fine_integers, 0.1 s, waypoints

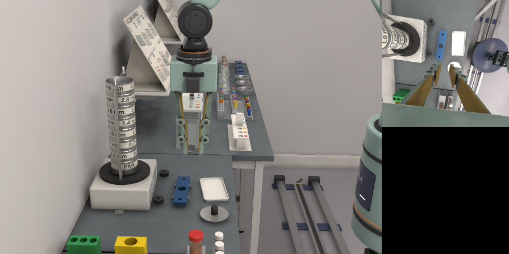R 629 40 200, 0 -1 -100, -100 0 0, 29. Camera 594 1161 703, 3 -93 -37, -100 -4 0
62906,4009,19992,22215,-22161,126,2900

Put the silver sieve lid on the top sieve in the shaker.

58901,7000,11851,22069,-22385,-23,2900
